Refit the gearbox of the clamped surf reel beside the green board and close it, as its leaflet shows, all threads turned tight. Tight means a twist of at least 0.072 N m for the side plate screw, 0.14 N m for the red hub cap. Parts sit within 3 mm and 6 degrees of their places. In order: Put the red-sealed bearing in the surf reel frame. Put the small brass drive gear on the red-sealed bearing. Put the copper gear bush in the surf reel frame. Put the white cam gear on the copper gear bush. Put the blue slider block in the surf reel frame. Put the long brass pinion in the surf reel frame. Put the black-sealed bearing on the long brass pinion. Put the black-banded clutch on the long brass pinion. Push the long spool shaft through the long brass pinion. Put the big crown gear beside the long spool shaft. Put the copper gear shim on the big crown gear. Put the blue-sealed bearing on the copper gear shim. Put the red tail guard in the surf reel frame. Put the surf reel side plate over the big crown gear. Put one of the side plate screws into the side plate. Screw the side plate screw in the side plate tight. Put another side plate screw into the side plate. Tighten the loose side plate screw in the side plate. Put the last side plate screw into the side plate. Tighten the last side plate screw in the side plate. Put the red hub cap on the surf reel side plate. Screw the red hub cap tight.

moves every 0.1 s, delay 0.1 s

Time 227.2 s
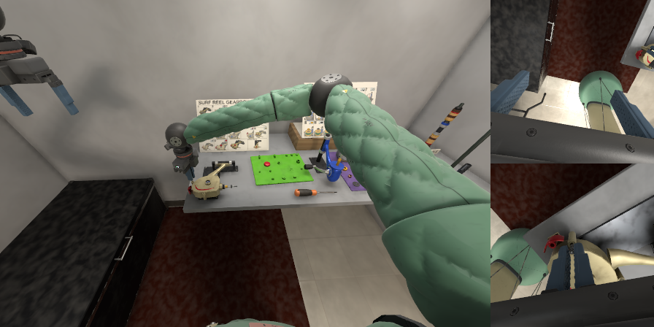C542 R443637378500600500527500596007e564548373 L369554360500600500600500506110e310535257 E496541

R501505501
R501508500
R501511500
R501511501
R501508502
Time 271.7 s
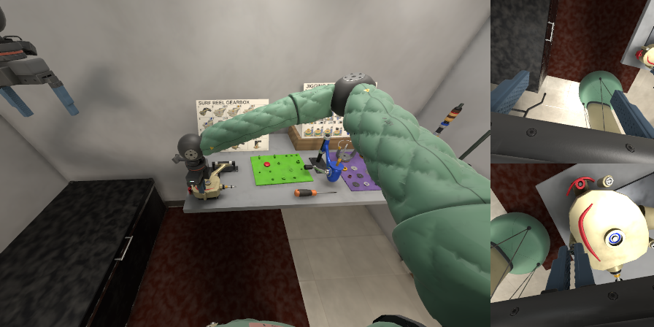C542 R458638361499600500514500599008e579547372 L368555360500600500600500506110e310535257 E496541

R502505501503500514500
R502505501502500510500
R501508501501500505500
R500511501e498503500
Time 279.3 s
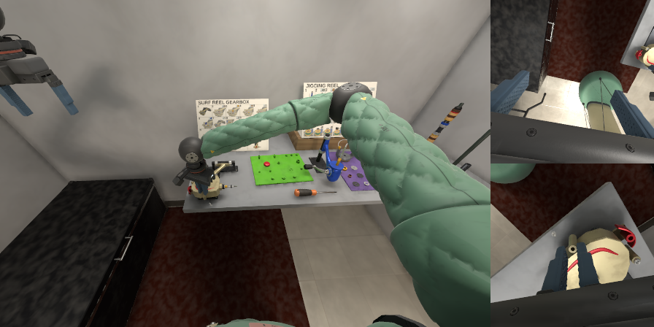C542 R458641361500600500404500529014e579553373 L368554360500600500600500506110e309535257 E496541

R501501501500443500500
R501501501499443500500e498495501
R501502501499443500500 Le499499497
R500502501500444501500
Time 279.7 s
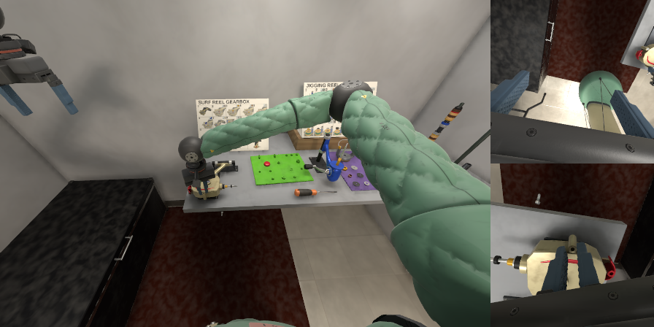C542 R459642361500600500413500451014e579553372 L368555360500600500600500506110e310536257 E496541

R501504500500442501500e499497500
R501499502500444500500
R501501501500443500500
R500502501500444500500
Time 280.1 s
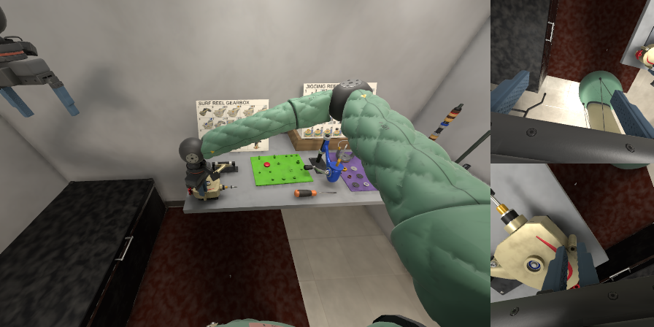C542 R459642361500600500476500403014e578551373 L368555360500600500600500506110e309535257 E496541

R500501501500443500500
R501501501500443500500e498494500
R501502501500443500500
R501501501500444500500
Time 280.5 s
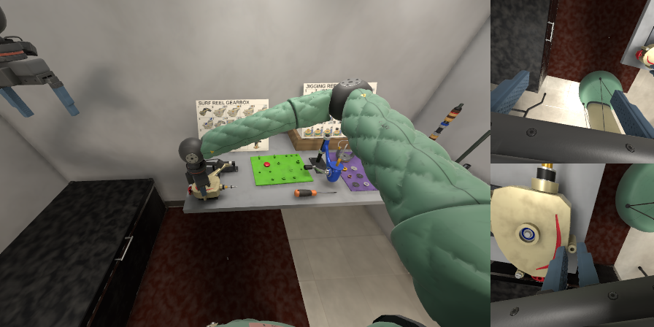C542 R458642361500600500555500416014e578550372 L368555360500600500600500506110e309535257 E496541

R501501501499444500500
R501502501499443500500e497496500
R501502501500443500500
R500501501500443500500
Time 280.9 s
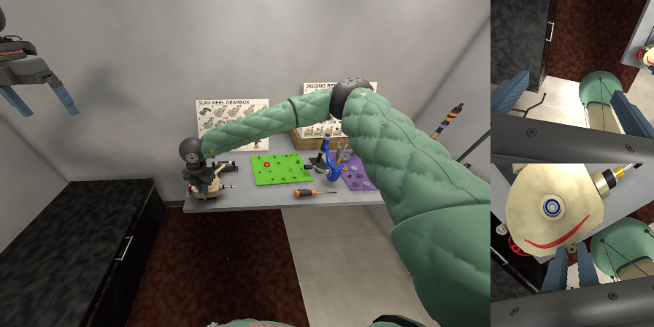C542 R458642361500600500598500481014e578550372 L368555360500600500600500506110e309535257 E496541

R501501501500443500500
R501501501500444500500e498496500
R501502501500443500500
R500502501500444500500
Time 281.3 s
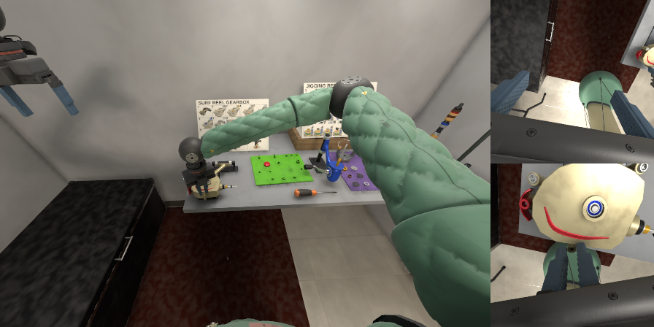C542 R458641361500600500581500558014e578549372 L368555360500600500600500506110e309535257 E496541

R501502501499443500500e497497500
R501501501500445500500
R501501501500462500500
R501502501500482500500
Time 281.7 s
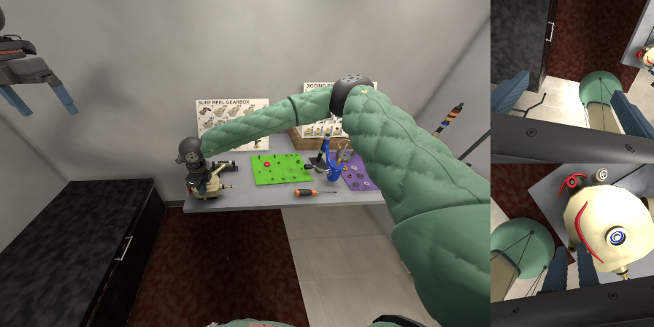C542 R458641361500600500516500599014e578548372 L368554360500600500600500506110e309535257 E496541

hold
hold
R501501501500523500486
R501501501500546500500e497497500
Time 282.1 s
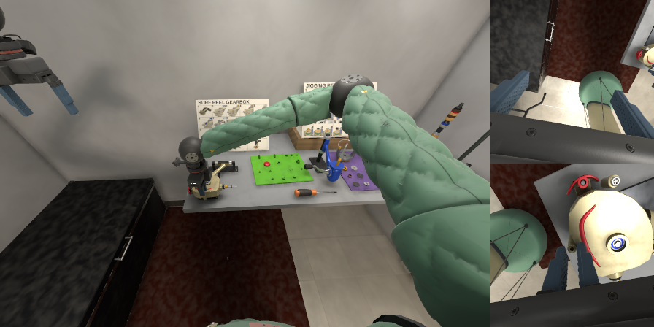C542 R458641361500600500511500599014e578548372 L368554360500600500600500506110e309535257 E496541

R500502501500557500500
R500502501500556500500
R501502501500556500500
R501501501500557501500e500499500
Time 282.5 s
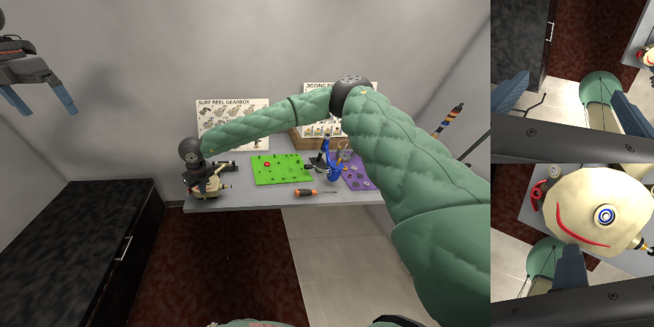C542 R458641361500600500578500562000e577549373 L368554360500600500600500506110e309535257 E496541

R501501501500557501500
R501501501500557500500
R501502501499556500500e497499500
R500502501500556500500
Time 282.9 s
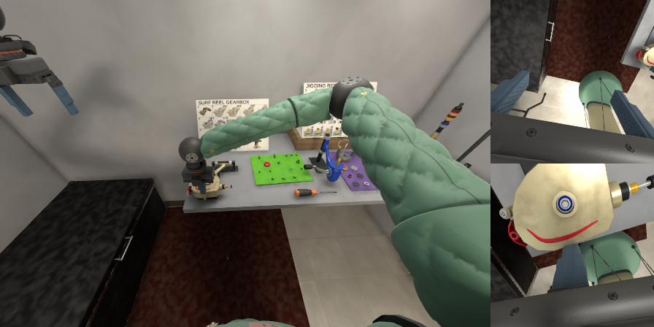C542 R458641361500600500599500485000e578549373 L368554360500600500600500506110e309535257 E496541

R501501501500556500500
R501501500500556500500
R501502501500557501500
R500502501500557500500e497499500
